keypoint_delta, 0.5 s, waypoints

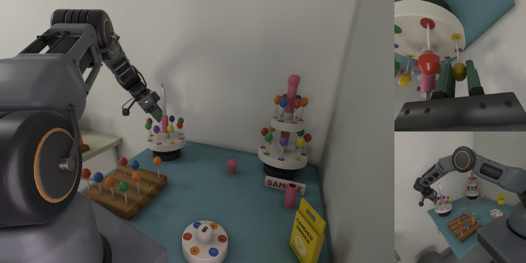R -154 239 795, 55 83 11, -21 1 98, 22. Base. Camera 385, 0 36 93, 100 1 0

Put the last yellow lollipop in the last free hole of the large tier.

R507502505496505480489508510 B500500500
